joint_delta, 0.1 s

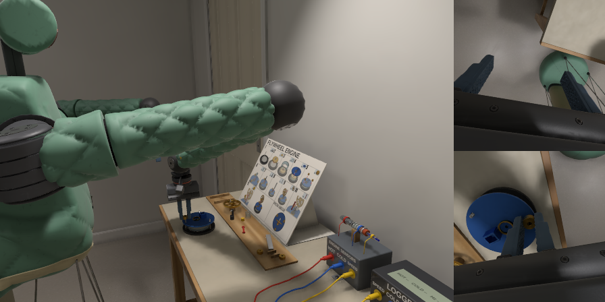R joints 98 5 -116 118 -95 64 -149, 480 173 66, 0 0 -100, -99 15 0, 17. L joints 109 98 -110 136 87 -91 39, 460 504 212, 0 0 -100, 0 -100 0, 100. Torso joints 689. Base. Camera 178 -965 615, 37 89 -26, 92 -40 -5

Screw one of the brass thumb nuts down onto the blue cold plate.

R499501499499499499499483 L500499500500500500500500 B500500500
